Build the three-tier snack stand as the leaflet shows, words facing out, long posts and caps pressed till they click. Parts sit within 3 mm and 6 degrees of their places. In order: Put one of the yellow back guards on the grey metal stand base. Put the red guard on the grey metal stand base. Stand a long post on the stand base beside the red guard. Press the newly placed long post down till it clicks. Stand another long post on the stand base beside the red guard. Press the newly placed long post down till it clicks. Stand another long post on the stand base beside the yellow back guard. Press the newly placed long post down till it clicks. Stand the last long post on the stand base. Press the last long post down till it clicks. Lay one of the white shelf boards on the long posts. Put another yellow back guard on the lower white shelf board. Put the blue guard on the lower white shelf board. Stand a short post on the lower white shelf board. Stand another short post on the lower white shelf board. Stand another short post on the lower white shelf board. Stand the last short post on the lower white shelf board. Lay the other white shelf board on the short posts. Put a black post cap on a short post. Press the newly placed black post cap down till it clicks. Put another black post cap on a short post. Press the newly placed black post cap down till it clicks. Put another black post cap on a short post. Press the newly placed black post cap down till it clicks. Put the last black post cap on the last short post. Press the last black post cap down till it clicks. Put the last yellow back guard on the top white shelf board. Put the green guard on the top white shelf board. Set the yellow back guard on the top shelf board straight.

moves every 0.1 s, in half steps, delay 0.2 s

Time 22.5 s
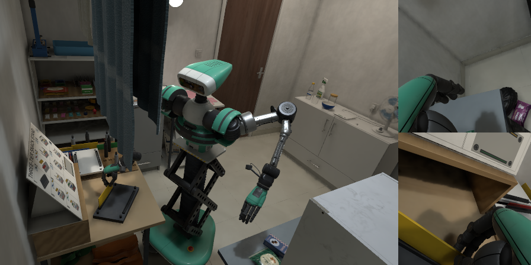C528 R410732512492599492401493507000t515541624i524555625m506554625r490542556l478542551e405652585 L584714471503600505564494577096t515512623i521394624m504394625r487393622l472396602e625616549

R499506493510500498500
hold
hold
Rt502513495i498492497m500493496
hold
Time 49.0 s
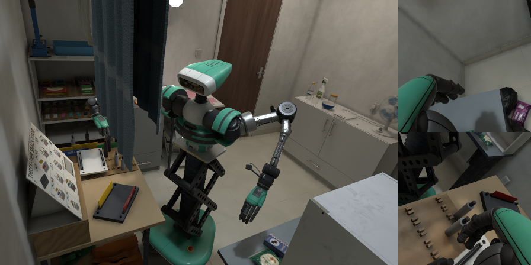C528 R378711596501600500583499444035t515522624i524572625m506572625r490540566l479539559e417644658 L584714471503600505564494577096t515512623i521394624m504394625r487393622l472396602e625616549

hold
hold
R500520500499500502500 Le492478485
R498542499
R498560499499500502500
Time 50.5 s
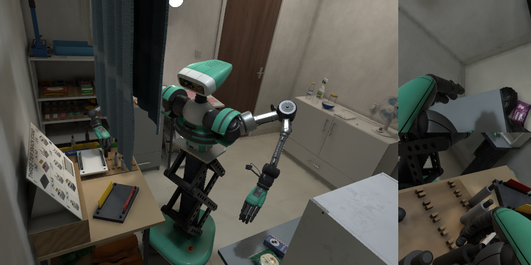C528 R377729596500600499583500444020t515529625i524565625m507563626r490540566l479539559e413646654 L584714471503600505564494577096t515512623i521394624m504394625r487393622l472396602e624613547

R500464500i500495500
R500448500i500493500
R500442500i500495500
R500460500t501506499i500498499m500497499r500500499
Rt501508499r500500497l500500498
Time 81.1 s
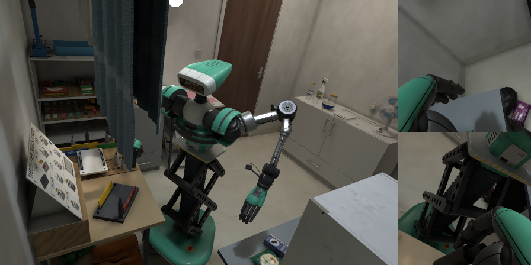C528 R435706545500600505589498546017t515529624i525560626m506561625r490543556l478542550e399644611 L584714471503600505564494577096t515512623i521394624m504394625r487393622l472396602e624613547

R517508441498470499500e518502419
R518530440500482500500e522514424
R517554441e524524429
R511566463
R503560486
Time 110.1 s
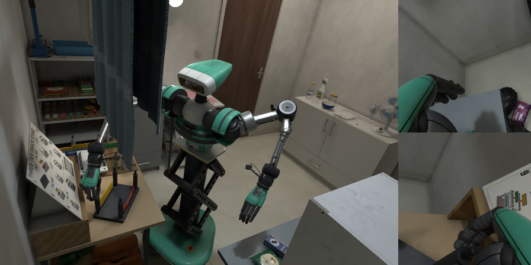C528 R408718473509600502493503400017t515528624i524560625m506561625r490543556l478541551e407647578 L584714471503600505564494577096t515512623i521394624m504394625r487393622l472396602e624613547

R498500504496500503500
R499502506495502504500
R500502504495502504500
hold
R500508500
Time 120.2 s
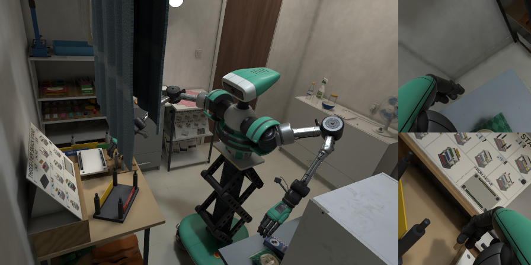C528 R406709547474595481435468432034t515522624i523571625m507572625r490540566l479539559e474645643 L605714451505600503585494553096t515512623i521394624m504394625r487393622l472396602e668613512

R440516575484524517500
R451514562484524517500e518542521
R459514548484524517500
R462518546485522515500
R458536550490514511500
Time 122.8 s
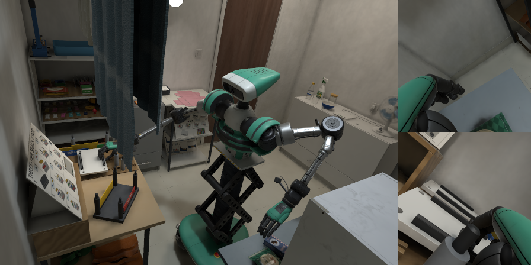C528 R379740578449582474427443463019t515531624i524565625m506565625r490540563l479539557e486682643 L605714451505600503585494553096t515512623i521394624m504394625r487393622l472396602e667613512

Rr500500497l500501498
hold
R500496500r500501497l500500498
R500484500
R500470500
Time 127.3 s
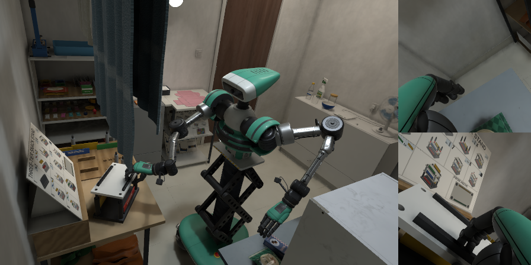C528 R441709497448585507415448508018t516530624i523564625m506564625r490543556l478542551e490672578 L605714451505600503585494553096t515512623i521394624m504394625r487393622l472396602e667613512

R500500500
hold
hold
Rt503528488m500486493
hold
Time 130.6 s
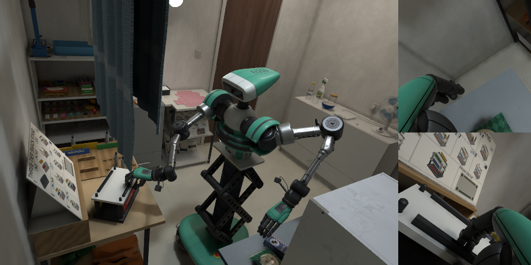C528 R441718497449586510415448509018t515531624i523564625m507564625r490543556l478542551e493673575 L605714451505600503585494553096t515512623i521394624m504394625r487393622l472396602e667613512

R500500500500500500500t500499500i500501500m500501500
Rt500499500i500501500m500501500
Rt500499500i500502500m500502500
Rt500498500i500502500m500502500
Rt501494500i500505500m500505500r500499501l500499501
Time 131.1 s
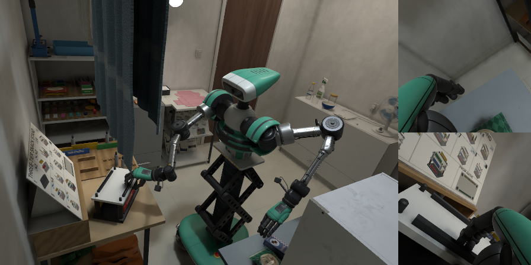C528 R441718497449586510415449509024t514528624i523567625m507567626r490543556l478542551e493673575 L605714451505600503585494553096t515512623i521394624m504394625r487393622l472396602e667613512

Rt501492500i500506500r500498504
Rt500495500i501503500l501498505
Ri501501500r500499507l501499503
R500498500l501499505
R500484500m499500500r500500504l500499504
R500470500r500500502l500499504
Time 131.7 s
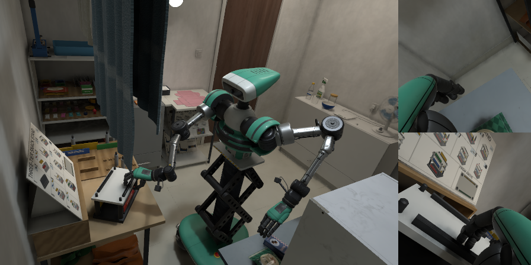C528 R441718497449586510415449509035t515521624i524572625m507572626r490540563l479540555e493673575 L605714451505600503585494553096t515512623i521394624m504394625r487393622l472396602e667613512

R499464502l500500502
R498462504r500500501
R496456512
R495454522e471480525
R490466536498504499500
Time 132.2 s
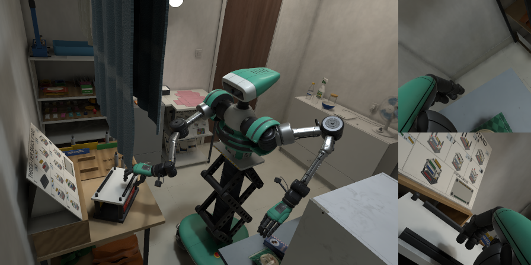C528 R441710497449586509415448509036t515521624i524572625m506572626r490540566l478539559e491671576 L605714451505600503585494553096t515512623i521394624m504394625r487393622l472396602e667613512

R486480544496508498500t500502501i500497500m500496500
R482494556494510494500t500508501i500495500m500494500
R479498566494512494500t500505500i500495500m500494499
R473500585494514494500t500506500i500495500m500495500
R469498601492516494500t501505499i499498500m500498499e467504584
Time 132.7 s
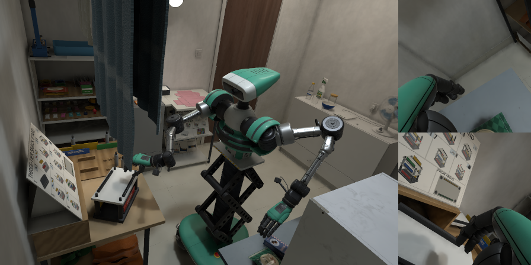C528 R438704508452587509414451515027t515525625i524568625m506567626r490540566l478539559e484669585 L605714451505600503585494553096t515512623i521394624m504394625r487393622l472396602e667613512

R466498611492516494500t501514496i499494498m500494497r500500498l500500498e469500592
R466498611492516494500t500502499i500498499m500498499r499500500l501500500e476500593
R467498609492516494500t501508498i500495499m500495499r500500499l501500499e484502594
R467500609493516492500t499494502i500502501m500503502r500500501l500500501e490500592
R465498608493516492500t500501500i500500501m500500501e495494590
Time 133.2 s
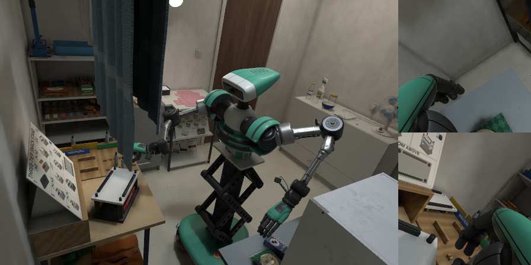C528 R430704534457590509415457530011t515535623i523562624m506561624r490540565l479539559e476670606 L605714451505600503585494553096t515512623i521394624m504394625r487393622l472396602e668613512

R466498611490516493500t499494502i500502501m500503501l500500501e500492590
R466498611490516493500e505490589
R466498611492516494500i500501500e511486587
R467498609492516494500e513482582
R467498609492516494500e517480579
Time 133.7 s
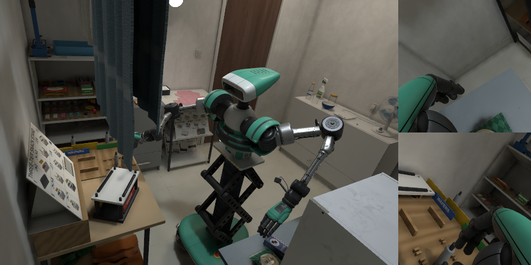C528 R421704562465593507417465545016t515531624i523563625m506563625r490540566l479539559e475669630 L605714451505600503585494553096t515512623i521394624m504394625r487393622l472396602e668614512

R467500609492516494500e521478577
R466496611492516494500e525474572
R466498611492516494500e527470569
R466498611490516493500
R466498611490516493500
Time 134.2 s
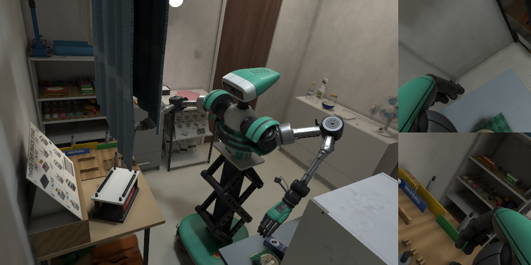C528 R413703590471596505423474558017t515530625i523563625m506563625r490540566l479539560e480663651 L605714451505600503585494553096t515512623i521394624m504394625r487393622l472396602e668614512

R466496611492516494500
R466498611492516494500
R466498611492516494500
R466498611491516495500
R468498608491516495500
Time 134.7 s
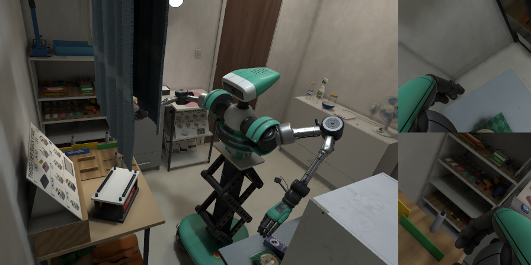C528 R404704618477597501431483570018t515530625i523563625m506563625r490540566l479539560e488656665 L605714451505600503585494553096t515512623i521394624m504394625r487393622l472396602e668613512

R473498594491514495500
R480496573494510494500
R487498541496506498500
hold
R500500500
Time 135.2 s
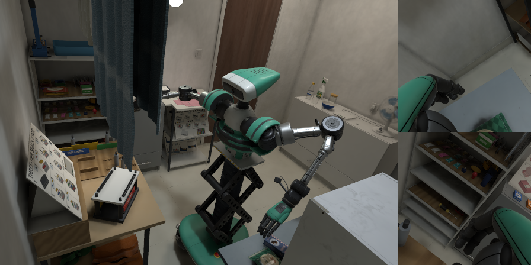C528 R397703641482598496439492578018t515530625i523563625m506563625r490540566l479539560e492650671 L605714451505600503585494553096t515512623i521394624m504394625r487393622l472396602e667613512

hold
hold
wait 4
B502499501
B508497503
R500502500 B517495507
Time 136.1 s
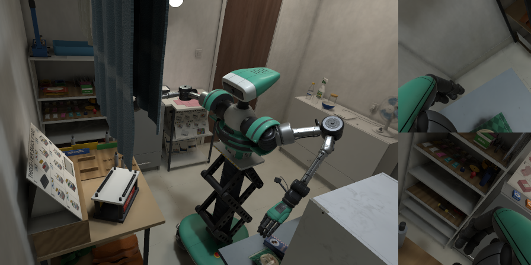C528 R397703642481598496439492579018t515530625i523563625m506563625r490540566l479539560e493650672 L605714451505600503585494553096t515512623i521394624m504394625r487393622l472396602e667613512

R494504499501500498500 B526492511
B534489515
R493504496 B540487517
B544486519
B545486520
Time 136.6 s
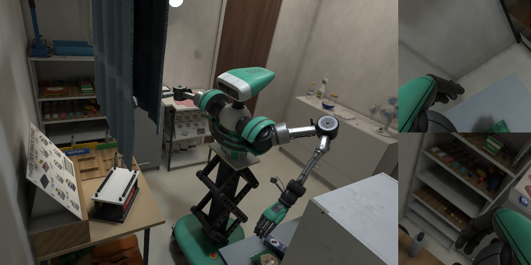C528 R382703632482598496436491576018t515530625i523563625m506563625r490540566l479539560e474650664 L598714449504600503583494556096t515512623i521394624m504394625r487393622l472396602e656613512

B545486520
B542487518
B537488516
B530490513
B523493510
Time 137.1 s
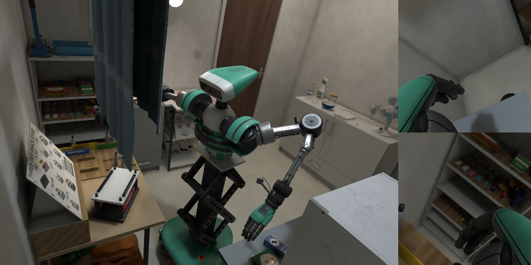C528 R356704613482598495431492572018t515530625i523563625m506563625r490540566l479539560e447650651 L583714445504600504579494561096t515512623i521394624m504394625r487393622l472396602e638613511

B513496506
hold
hold
hold
hold
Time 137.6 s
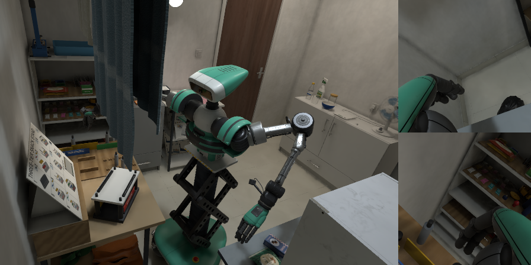C528 R347704605483598494429492570018t515530625i523563625m506563625r490540566l479539560e439650647 L578714443504600504577494563096t515512623i521394624m504394625r487393622l472396602e633613510

hold
hold
hold
hold
R497526505498510504500
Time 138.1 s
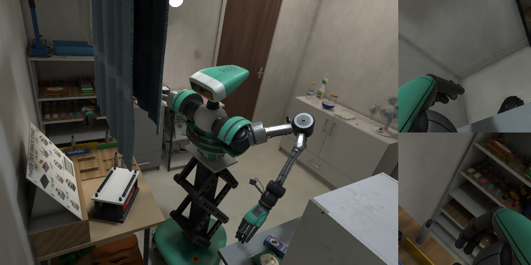C528 R347704605482598494429492570018t515530625i523563625m506563625r490540566l479539560e439650647 L578714443504600504577494563096t515512623i521394624m504394625r487393622l472396602e633613510

R492558507494520508500
R486586509490528511500
R483592511489532512500
R485588510492530511500
R490572511494526511500
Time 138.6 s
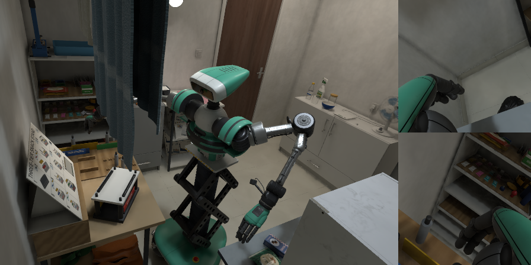C528 R346713607477597493439492579018t515530625i523563625m506563625r490540566l479539560e438654645 L579714443504600504577494563096t515512623i521394624m504394625r487393622l472396602e633613511

R494542506496516507500
hold
hold
hold
hold
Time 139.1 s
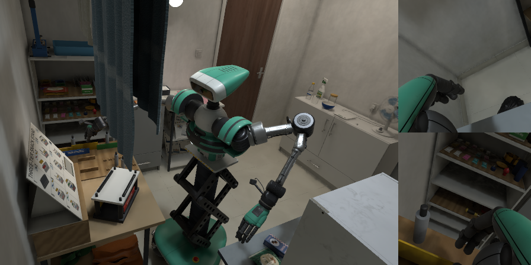C528 R343728608470595492455493589018t515530625i523563625m506563625r490540566l479539560e436662639 L579714443504600504577494563096t515512623i521394624m504394625r487393622l472396602e633613511

hold
R498498499
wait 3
R500522500
R498544499t500504500i500498500m500498500
R501552498498498499500t500506500i500495500m500496500
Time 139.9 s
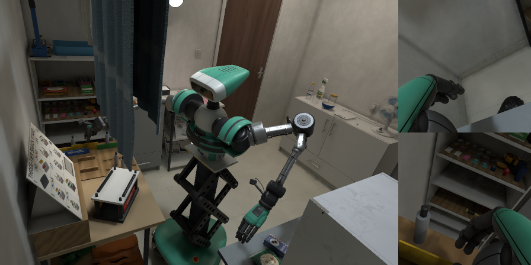C528 R343728608469595492455492589018t515530625i523563625m506563625r490540566l479539560e436662639 L579714443504600504577494563096t515512623i521394624m504394625r487393622l472396602e633613511

R500544500t500506500m500496500
R500526500t500506500i500495500m500496500
Rt500505500i500495500m500496500
Rt500506500i500495500m500496500
Ri500495500m500495500
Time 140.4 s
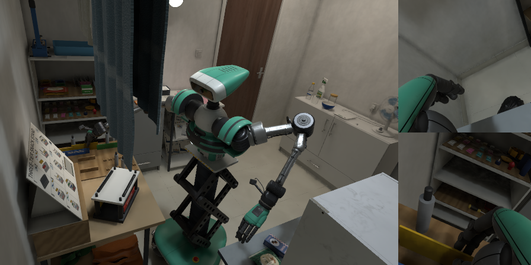C528 R343738608470595491454494588006t515537625i523558625m506559625r490540566l479539560e436666636 L579714443504600504577494563096t515512623i521394624m504394625r487393622l472396602e633613511

Rt500502499i500500499m500495500
R500496500t501506498i499497499m500499499
R500480500t501512496i499495498m500498498r500500498l500500498
R500460500t502517494i498492498m500496497r500500497l501500497
R500442500i498492497m500494497r500500497
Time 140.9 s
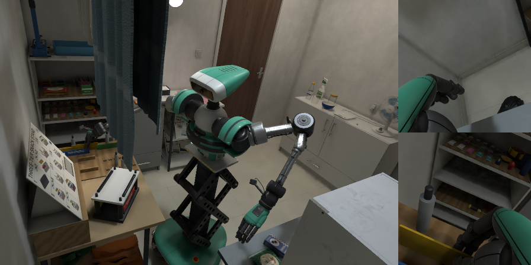C528 R343738608470595491454493588000t515540625i524555626m506555625r490540566l479539559e436665637 L579714443504600504577494563096t515512623i521394624m504394625r487393622l472396602e633613511

R500436500m499493497r500500497l501501497
R500456500r500500497
R500482500r500500497l500500498
R500498500500500500500r500500497l500500498
hold
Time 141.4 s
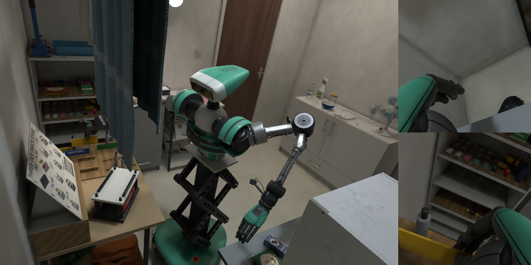C528 R343726608470595492454493588000t515541625i523554626m506555625r490540561l479540555e436661640 L579714443504600504577494563096t515512623i521394624m504394625r487393622l472396602e633613511

R501496498r500501497l500501498
R506478489
R512460481
R518460474r500501499l500501499
R521472468e497488501
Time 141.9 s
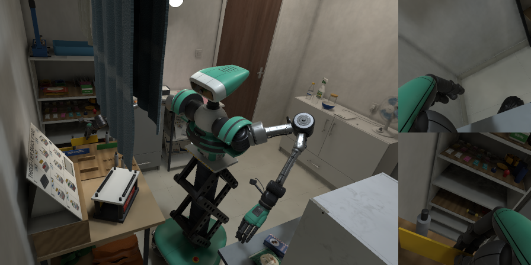C528 R343724607470595492454493588000t515541625i523554626m506555625r490541557l478540552e436661640 L579714443504600504577494563096t515512623i521394624m504394625r487393622l472396602e633613511

R520484466500492500500
R522488462497482501500r499501499
R535488446497476501500
R547480428497476501500
R556478412497476501500
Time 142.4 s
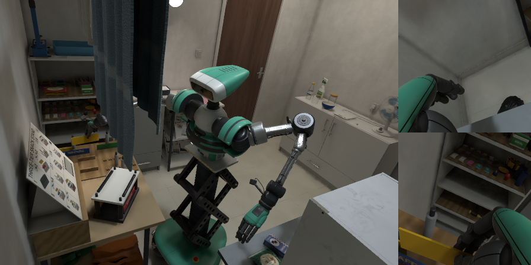C528 R349717599470595489449493586000t515541625i523554626m506555625r490542556l478541551e437657642 L579714443504600504577494563096t515512623i521394624m504394625r487393622l472396602e633613511

R558476408497476501500
R558476406497476501500
R558476408496476500500
R558478408496476500500
R558478408497476501500e487510477
